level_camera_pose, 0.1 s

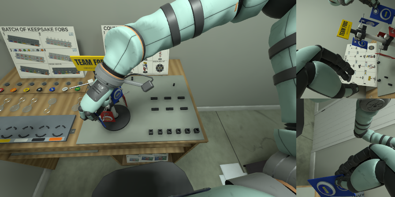R -139 284 161, -30 95 11, -61 -10 -79, 0, tips 13 35 104, 20 44 105, 6 45 105. L -412 240 151, 10 80 59, -78 43 -45, 14, tips 12 -26 105, 20 -53 106, 6 -53 105. Base. Head -10 48. Camera 551, 1 79 61, 100 -2 0
R465571290470595511439490421000t500500500i500500500m500500500 L397560288510580559422543455014t500500500i500500500m500500500 B500500500 E500500

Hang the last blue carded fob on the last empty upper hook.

R452567293471594516427489433000t502513495i499493497m499493497 L397560288510580559422543455015
